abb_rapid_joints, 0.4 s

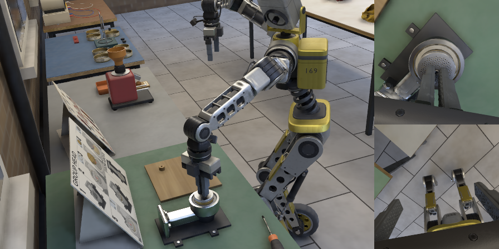R joints 121 14 -86 96 -58 97 -95, 342 9 1131, 0 0 -100, 0 -100 0, 110. L joints 5 112 -48 55 -46 72 12, 213 734 951, 0 0 -100, -90 43 0, 7. Torso joints 386. Base. Camera -104 1718 1709, 29 -84 -46, -95 -28 -10
T_ROB_R: MoveAbsJ [121.2,13.6,-86.3,95.8,-58.4,97.2,-94.8], vmax, fine, tool0;
T_ROB_R: g_MoveTo 110.0;
T_ROB_L: MoveAbsJ [4.9,111.5,-48.0,55.1,-45.8,72.0,11.7], vmax, fine, tool0;
T_ROB_L: g_MoveTo 7.3;
Set_torso [385.8];
Set_base [0.0,0.0,0.0];

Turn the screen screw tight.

T_ROB_R: MoveAbsJ [121.2,13.7,-86.3,95.9,-58.4,97.2,-94.8], vmax, fine, tool0;
T_ROB_L: MoveAbsJ [12.5,109.6,-48.8,55.8,-52.9,74.2,-35.6], vmax, fine, tool0;
T_ROB_L: g_MoveTo 0.3;
